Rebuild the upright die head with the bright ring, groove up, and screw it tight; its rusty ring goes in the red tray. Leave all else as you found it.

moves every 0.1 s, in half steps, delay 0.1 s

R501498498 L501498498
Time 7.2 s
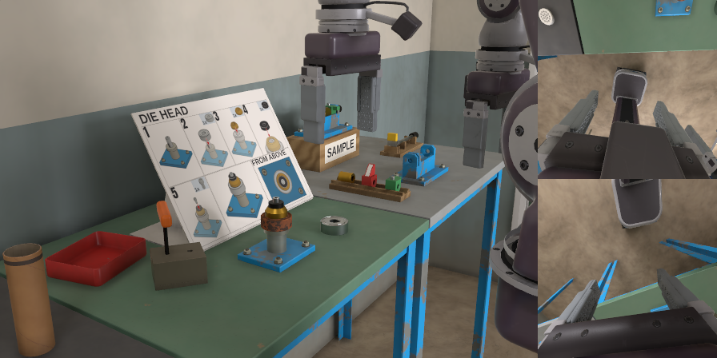C517 R584558459499600501426500433094e621452427 L525543435500600500575500566094e550452381

B503499500
B512496500
B523493500
B534490500
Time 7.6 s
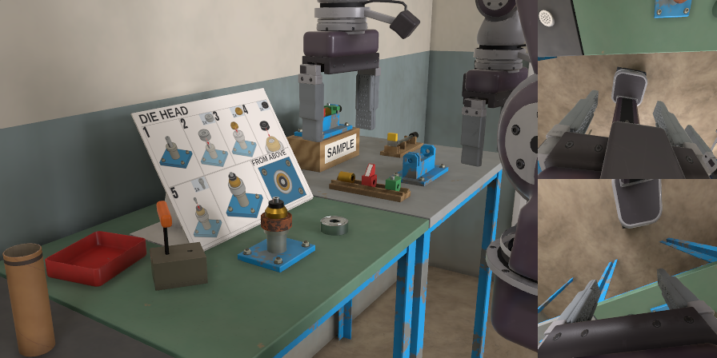C517 R583557461499600501426500433094e620452429 L524542437499600500575500566094e549452383

B543487500
B551484500
B556483500
B560482500
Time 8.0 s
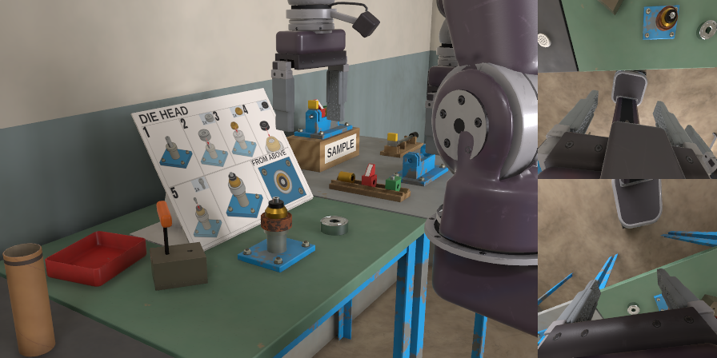C517 R575557478499600501426500433094e612452446 L516542454500600500575500566094e541452400

B561481500
B560482501
B557483501
B552484500
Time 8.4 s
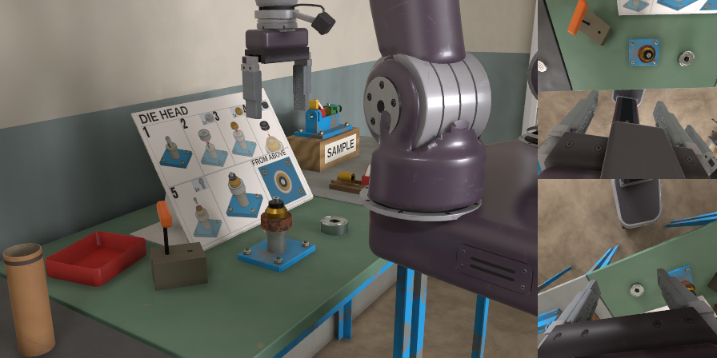C517 R562558506499600500426500433094e601452471 L503543483500600500575500566094e530452425

B545486500
B536489500
B526492500
B514496500
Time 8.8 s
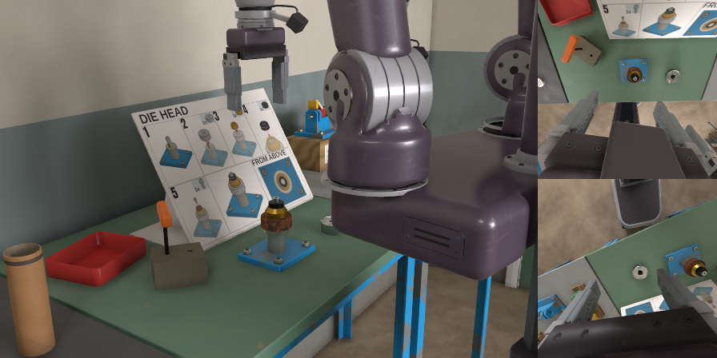C517 R554558524499600500426500433094e592451490 L495543500500600499575500566094e521452444

hold
hold
hold
hold
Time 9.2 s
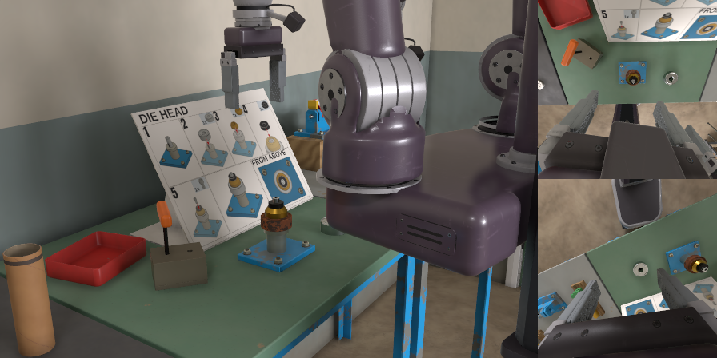C517 R553557525499600501426500433094e591451493 L494542501500600500575500566094e520452447

hold
hold
hold
hold
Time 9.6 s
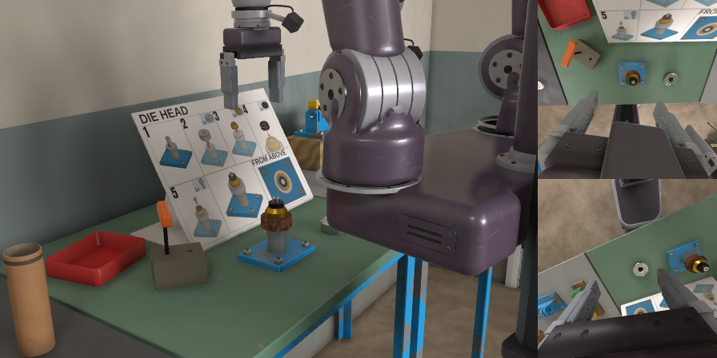C517 R552558526500600500426500433094e590452493 L493543502500600500575500566094e519452448

L488508488500504500496
L472520480500510500487
L453532468500516500500
L438542458500520500491
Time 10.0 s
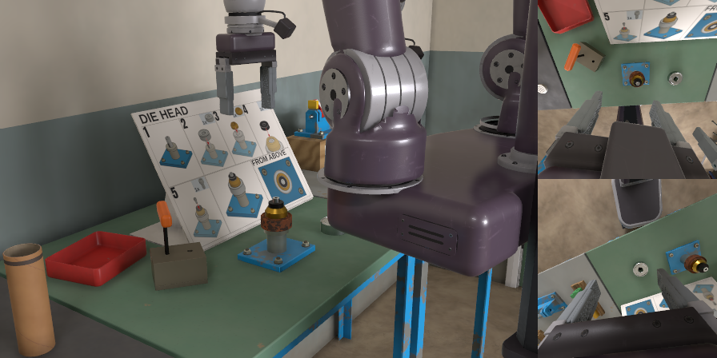C517 R553557525499600501426500433094e590452493 L489546499500600500578500562081e518453448

L432548453500524500500
L429550450501524503490
L427552449501524503500
L427552449499526502491
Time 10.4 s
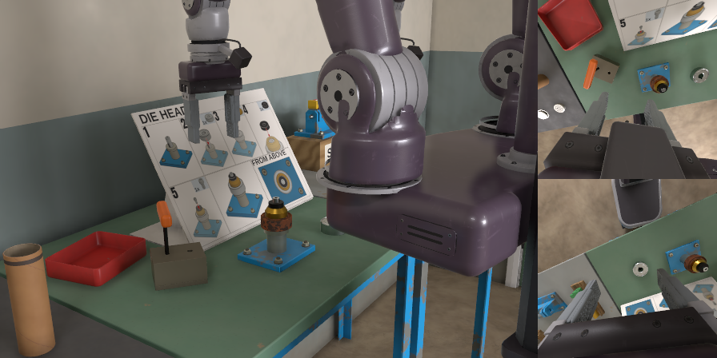C517 R553557525499600501426500433094e590452493 L474557489500600500588499547062e510455448

L428550451499526502500
L435550455501524503497
L452554465501516503500
L472554480499510502500
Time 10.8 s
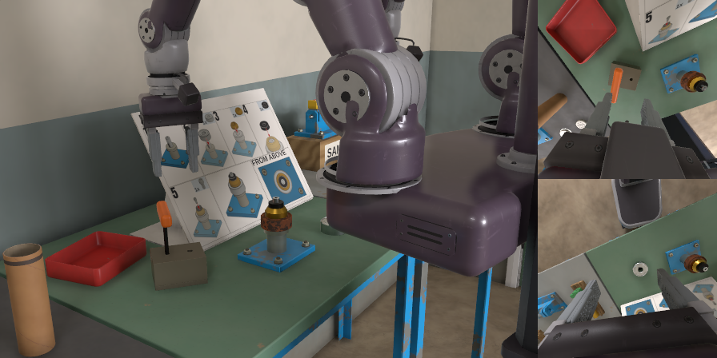C517 R552557525499600501426500433094e590452493 L459568479501600501595499531050e498461449

L489548490
L497538496
L503520499
L504504497501500503500
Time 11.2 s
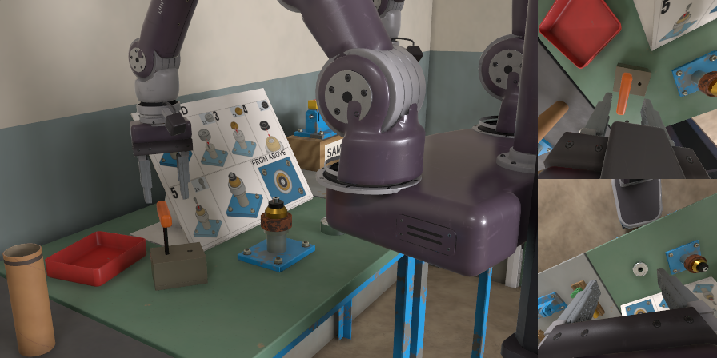C517 R552557525499600501426500433094e590451493 L456578478501600500596499528050e491467452

hold
hold
hold
hold
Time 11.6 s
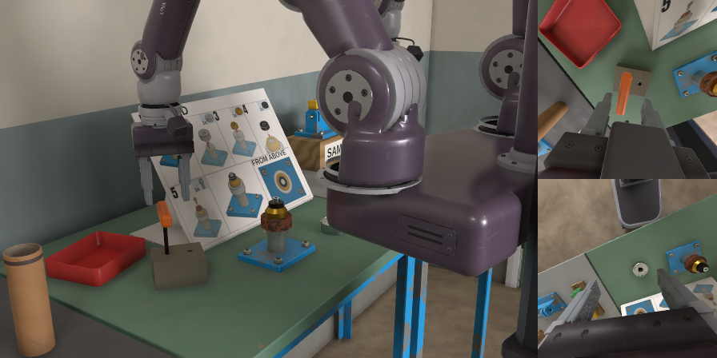C517 R553557525499600501426500433094e590451493 L457578477500600500596500528050e491467452

L502498501
hold
L503496499
hold
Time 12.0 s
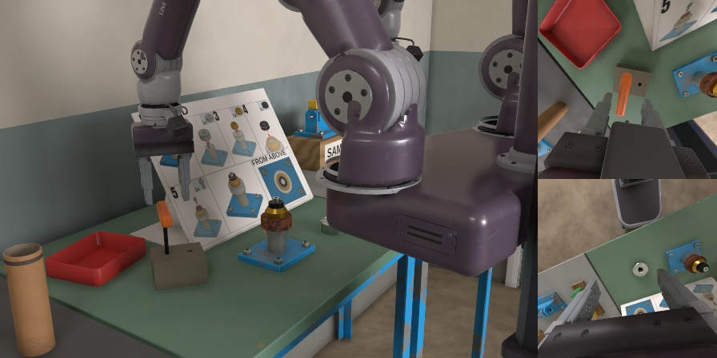C517 R553557525499600501426500433094e590451493 L457578478500600500596500528050e491467452

hold
hold
L495514496500498500500
L490530493500496500500
L492540494
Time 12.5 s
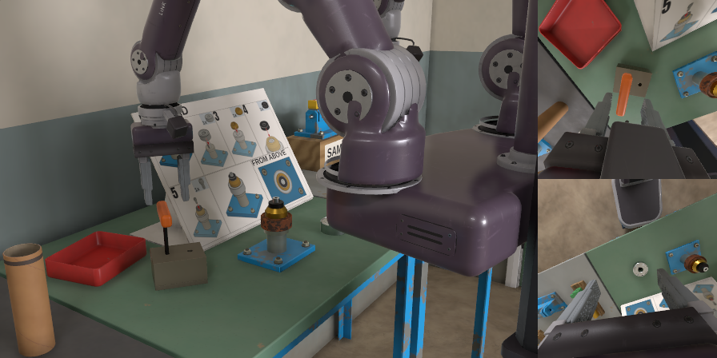C517 R553557525499600501426500433094e590452493 L456579477500600500596500528050e490468452

L500544496
L504546497
L503544499
L503540499
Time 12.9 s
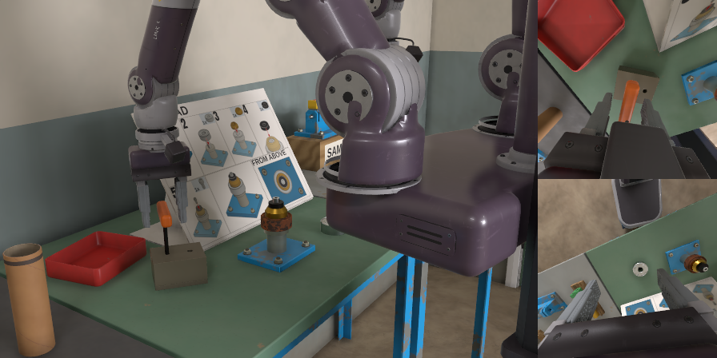C517 R552557525499600501426500433094e590451493 L455589477500600500596500529050e485474455

L501532498
L501516498
hold
L503498499
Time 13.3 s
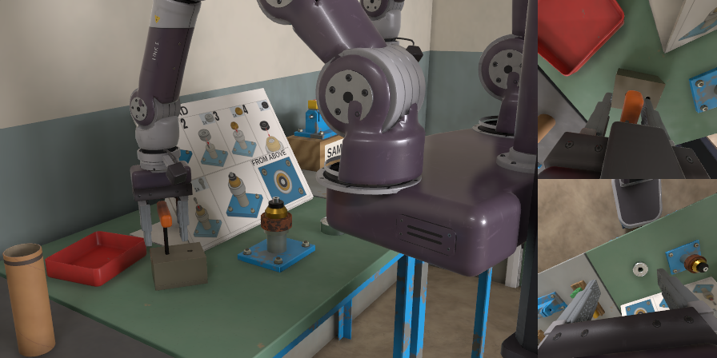C517 R552557525499600501426500433094e590451493 L455597477500600500596500529050e482479457

hold
L503498499500500500460
L501498498500500500460
L501498498500500500460
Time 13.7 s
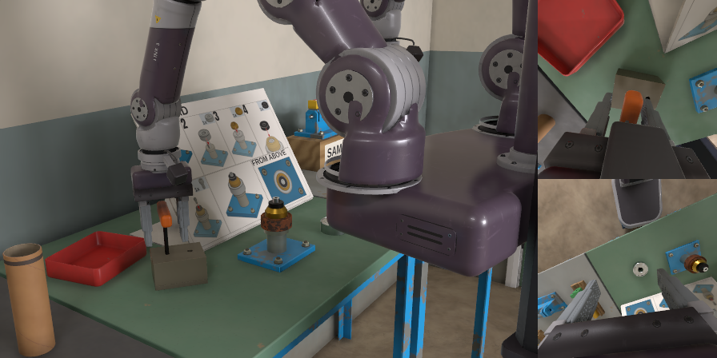C517 R553557525499600501426500433094e590451493 L455597477500600500596500529048e482479457

L503498499500500500478
L503496499
L500478500
L500454500
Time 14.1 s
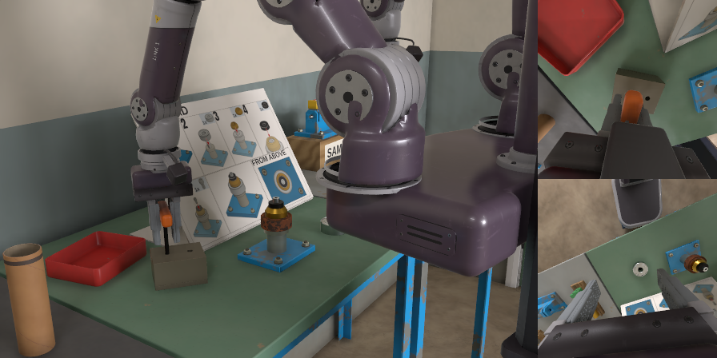C517 R553557525500600501426500433094e590451493 L455596477500600500596500529022e482479457

L503434499
L508420502500506500500
L526424511498530499500
L545436522498560499500
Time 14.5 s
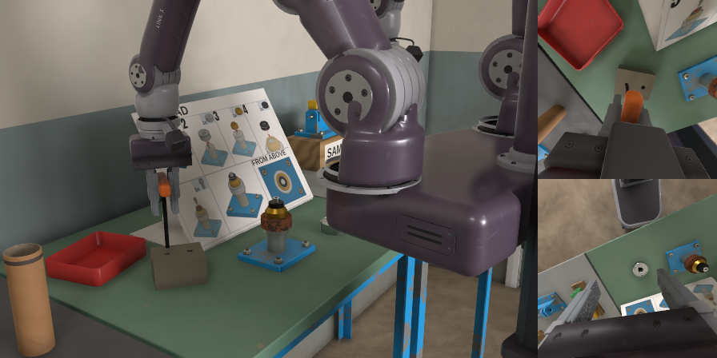C517 R553557525500600501426500433094e590451493 L456581477499600501597500524022e488470453

L563450531498588499500
L577458538500608500500
L583462539501612498500
L585462540499614497500
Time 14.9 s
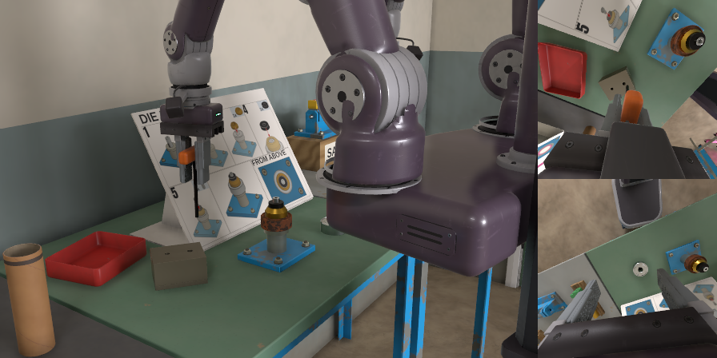C517 R553557525500600501426500433094e590452493 L470571484499600500590501457022e500462452

L585462540499616497500
L585462540501614498500
L583462539502614496500
L582464538500612496500
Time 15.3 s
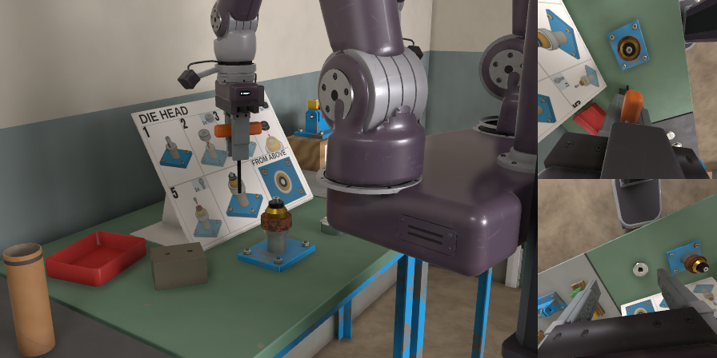C517 R553557525500600501426500433094e590452493 L488563493499600500526500403022e512457452

L573478533499602497500
L560496527501586498500
L537518516501550498500
L515532505501518498500
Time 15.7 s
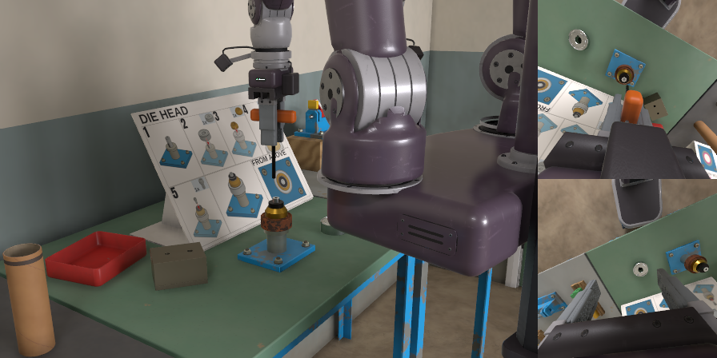C517 R553557525500600501426500433094e590452493 L501559499499600499462499407022e520455453

L504524500
hold
hold
hold
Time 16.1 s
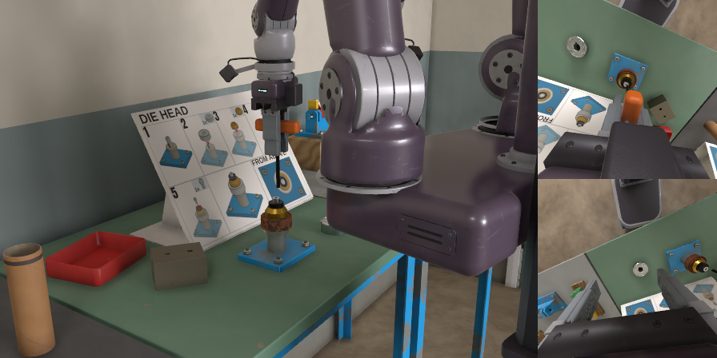C517 R553557525499600501426500433094e590452493 L503564500500600500455500411022e519457456

hold
hold
L502498496
hold
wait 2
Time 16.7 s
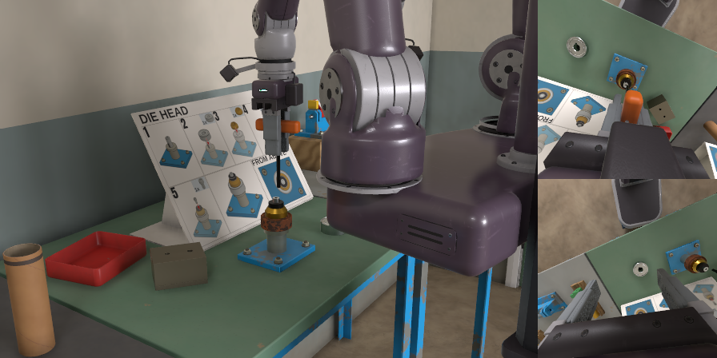C517 R553557525499600501426500433094e590452493 L503564500500600500455500411022e519457456

L500502500500494500500
L498506499500484500500
L497508501500478500500
L497508501502476501500
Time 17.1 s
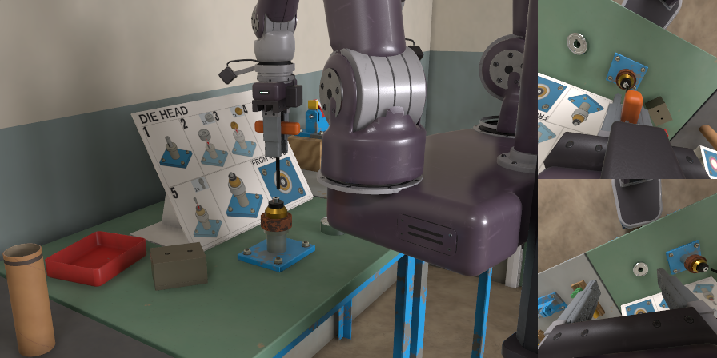C517 R553557525499600501426500433094e590452493 L503565500500600499462499407022e519458456

L497508501502476501500
L498508499500476500500
L498508499500476500500
L499510502500478500500
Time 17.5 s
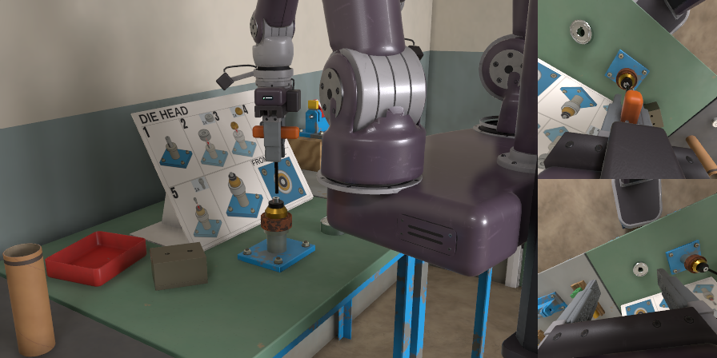C517 R553557525499600501426500433094e590452493 L502567501500600500480500402022e518459458

L499510502502484501500
L500508500
L501508498500498500500
L502510496
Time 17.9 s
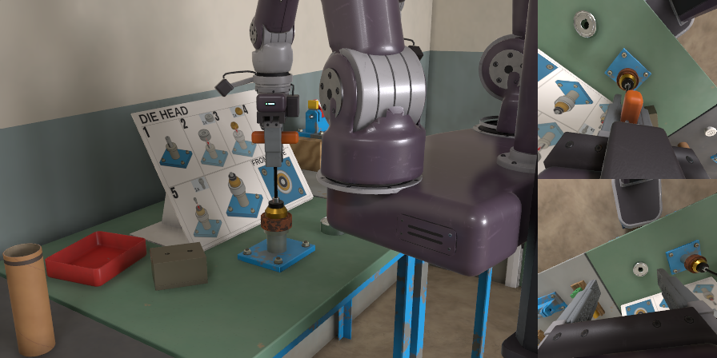C517 R553557525499600501426500433094e590452493 L502570501500600500490500401022e518460459

L501508498
L501498498
hold
hold
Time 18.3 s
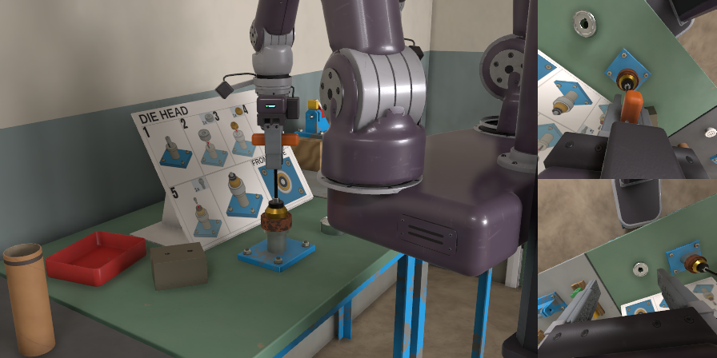C517 R553558525499600501426500433094e590452493 L502571501500600500490500400022e517460460

hold
hold
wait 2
L501500498500482500500
L502502496500460500500
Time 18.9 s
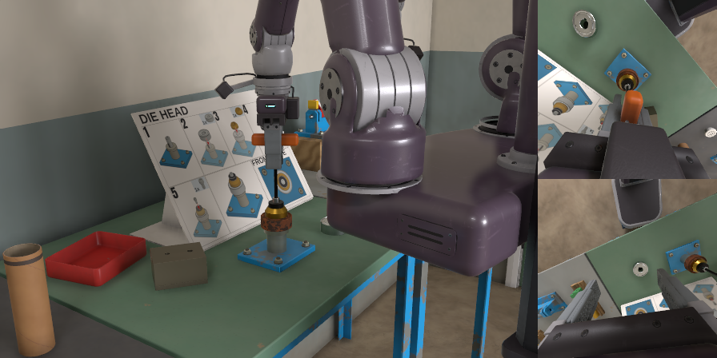C517 R553557525499600501426500433094e590452493 L502571501500600500492500400022e517460460

L502504496500434500500
L502504496500410500500
L502504496500400500500
L504502497500396500500
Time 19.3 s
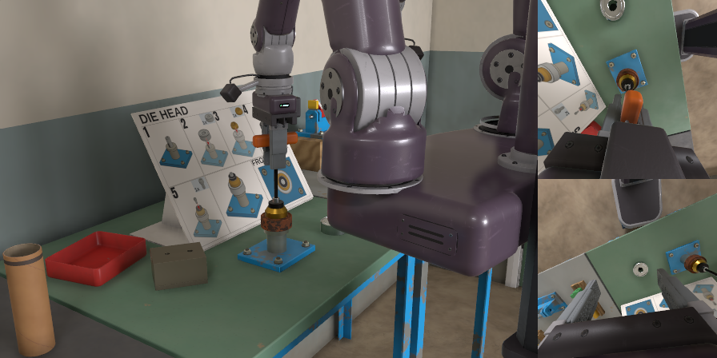C517 R553557525499600501426500433094e590451493 L502571501499600500546500411022e517460460

L504502497500396500500
L502502496501396498500
L501502498501396498500
L501502498501396498500
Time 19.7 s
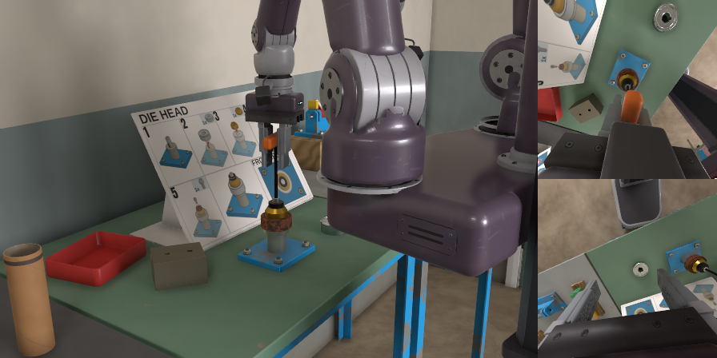C517 R553557525499600501426500433094e590452493 L502571501499600500595501470022e518460460

L503502499500396500500
L503504499500396500500
L501502498501396498500
L500502500501396498500
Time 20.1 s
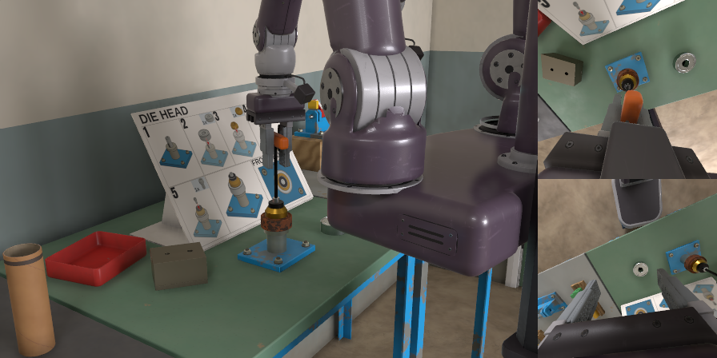C517 R553557525499600501426500433094e590452493 L503571501499600500588501547022e518460460

L502502501500396500500
L502504501500396500500
L502502501502398501500
L500502500503396499500
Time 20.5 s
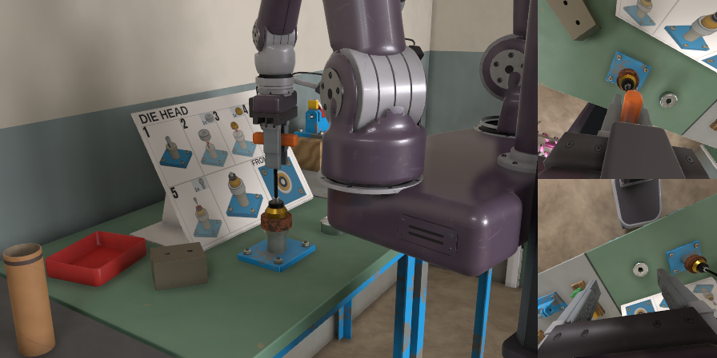C517 R553557525499600501426500433094e590452493 L503571501500600500529501596022e518461460

L497504501501396498500
L500504500500396500500
L500502500501396503500
L498502499502396501500
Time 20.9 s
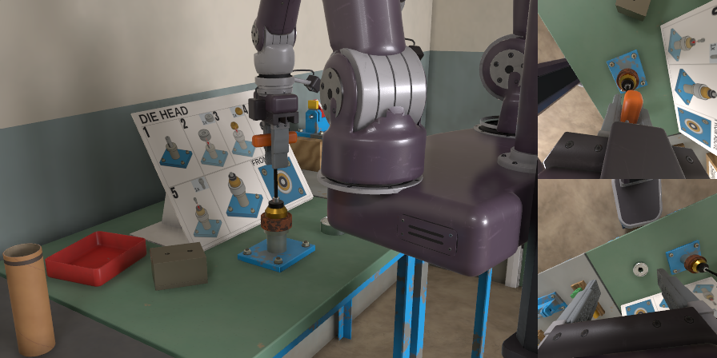C517 R553557525499600501426500433094e590451493 L503570502500600500461500592022e518461460

L496502498501398498500
L498504499500396500500
L498502499499396502500
L499502497499400502500
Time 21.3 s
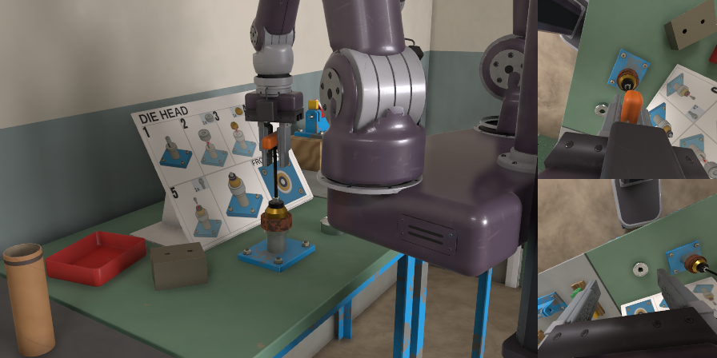C517 R553557525499600501426500433094e590452493 L502570502500600500404500528022e518461460

L499502497500432500500
L499502497500472500500
hold
hold
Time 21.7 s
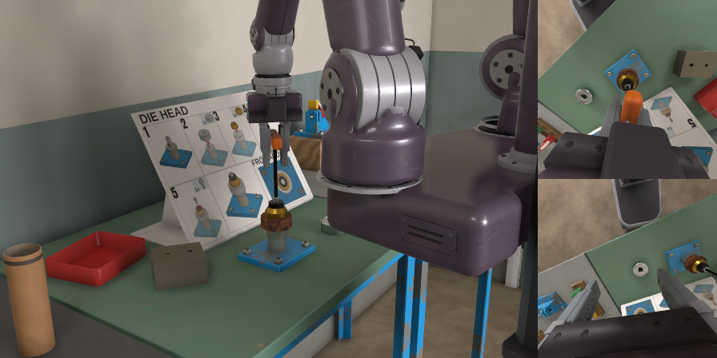C517 R553557525499600501426500433094e590452493 L502570502500600500401500488022e518461460

L499484497
L498464495502504501500
L486458488502524501500
L471466481500550500500
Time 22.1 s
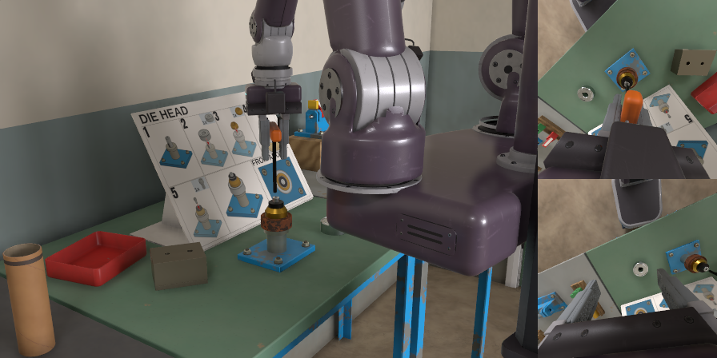C517 R553558526499600500426500433094e590452493 L501566501500600501400500492022e518459457

L459484475499578502500
R497500496500504500494 L447502472499598502500
R482504491500522500500 L442510469499606502500
R462510481500544500488e471502508 L441512466499608502500
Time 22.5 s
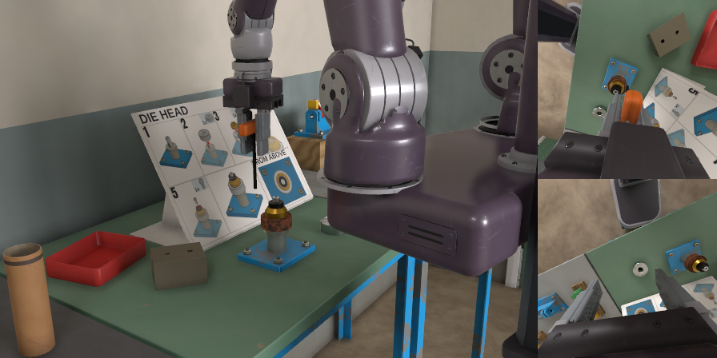C517 R552558525499600500423500436088e590452493 L492564496500600501414500552022e515457453

R440516468500570500500e453508510 L442512465499608502500
R424522460500594500487e440516508 L439512466500608500500
R412526457500606500500e431524504 L439512466499610502500
R408526455502610501487e428528500 L441512466499608502500
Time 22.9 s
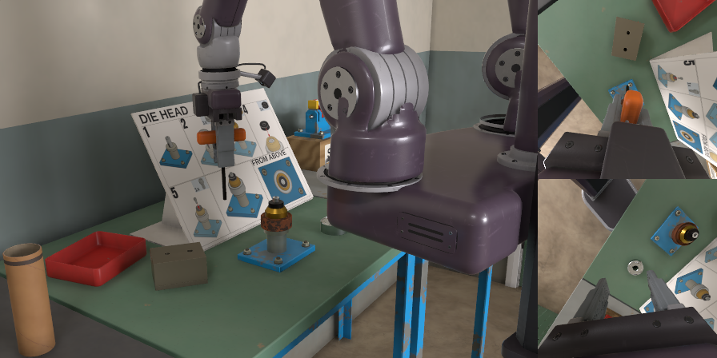C517 R538562518501600501401501489063e581453496 L478567489500600501480499598022e508459452

R408528452501612503500e427530495 L441512466499608502500
R408528452501612503486e427534495 L441510466499610502500
R408526452501612503500e428538492 L442512465499610502500
R413528455501608503494e434542490 L445514466501604503500
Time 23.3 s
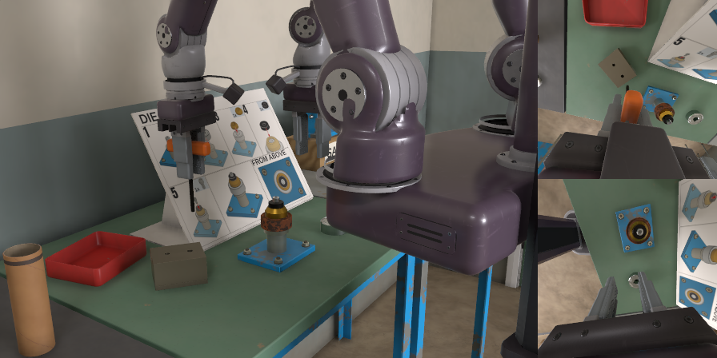C517 R517568508501600501426500568036e564460495 L465569482501600500560499580022e500461450

R429538463500588504500e441542493 L454522471501590503500
R452546474498562504500e451540496 L466532479499570502500
R477544489499534502500e462532499 L481536489499540502500
R493538496 L495534497499514502500
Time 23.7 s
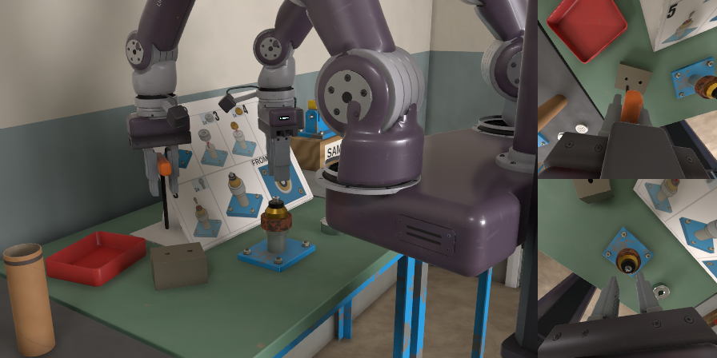C517 R503577501501600500476500597030e551469493 L455576476501600501595499532022e493466449

R501522498 L503520499
hold
hold
hold
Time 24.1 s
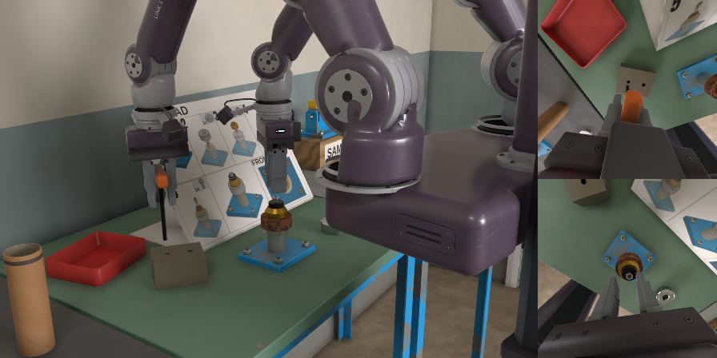C517 R502581501501600500478500598030e548473493 L455579476500600500596500529022e490468451

L502498501
hold
R504498502
hold
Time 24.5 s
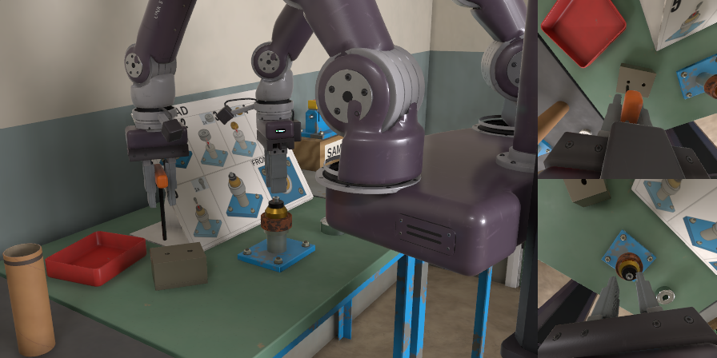C517 R502581501500600500478500598030e548473493 L454579476500600500596500529022e490468451

R504498500
R504498500
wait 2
R499510502499500502491 L505510503499500502500
R498520504 L505520503
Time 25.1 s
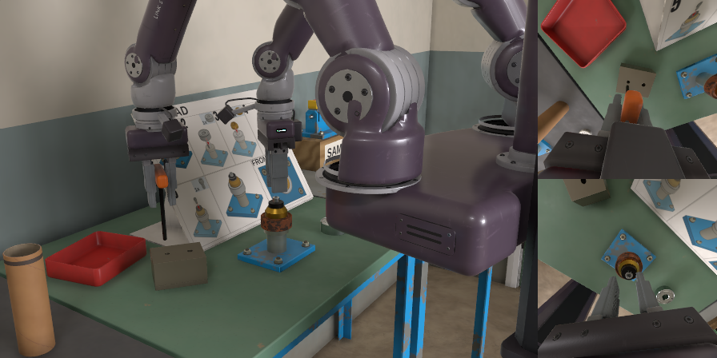C517 R502581501500600500478500598030e548472493 L455579476500600500596500529022e490468451

R500522504 L504524502
R502522501502500501500 L502522501
R503512499 L503520499
L504518497
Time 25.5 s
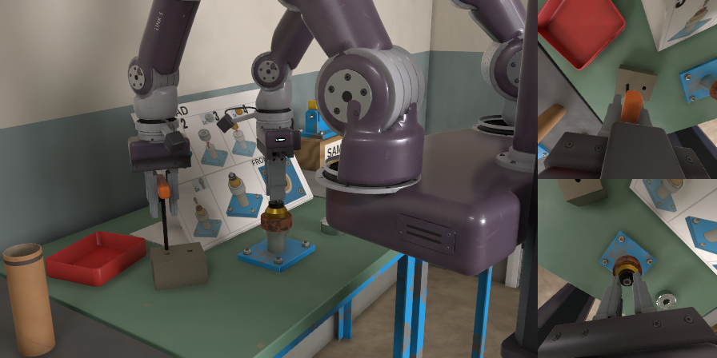C517 R502586502500600500478500598021e545475494 L455585477500600500596500529022e488472453

L503510499
hold
hold
hold
hold
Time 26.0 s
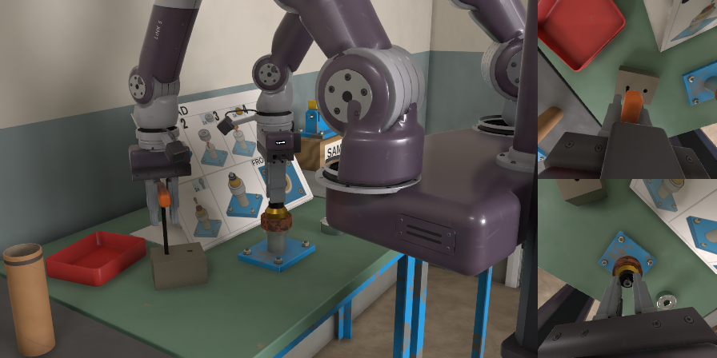C517 R502586502500600500478500598021e545476494 L455588477500600500596500529022e487473454

L504496500
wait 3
R503500499498484499486 L504510502
R503498499498462499500 L504522500
R503498499500430500500 L503528499
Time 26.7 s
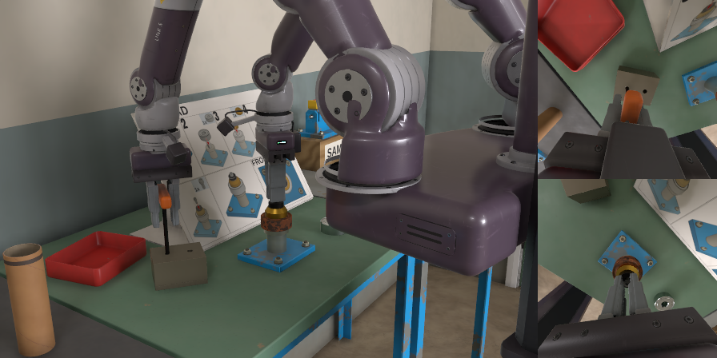C517 R502586502500600500470500595011e545476494 L455589477500600500596501529022e486474454

R503498499499402502500 L503530499
R503498499497392501496 L503528499
R503498499498390499500 L504522502
R503498499500388500500 L504510500
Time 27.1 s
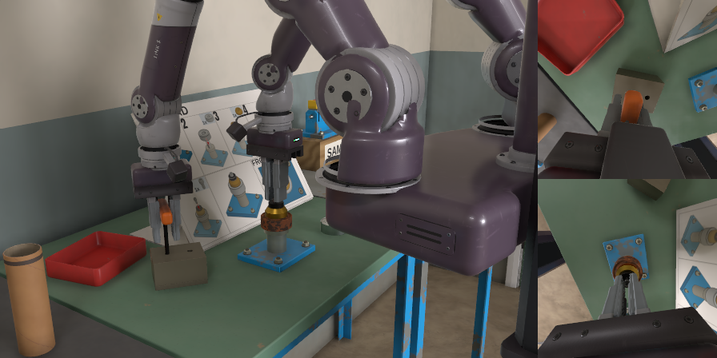C517 R502586502500600500420500560011e545476494 L455595477500600500596500529022e484478456

R503498499499390502500
R503498499497390501500 L503502499
R503498499498390499500
R502498501500388500500
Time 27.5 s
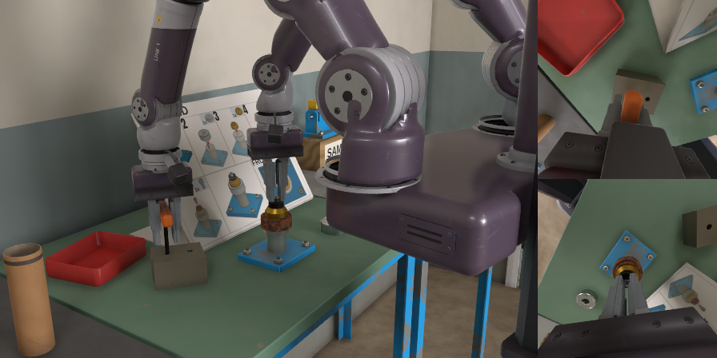C517 R502586502500600500405500469011e545476494 L455597477499600500596501529022e483479457

R502498501500388500500
R502498501498390499500
R501498498497390501500
R501498498499390502500
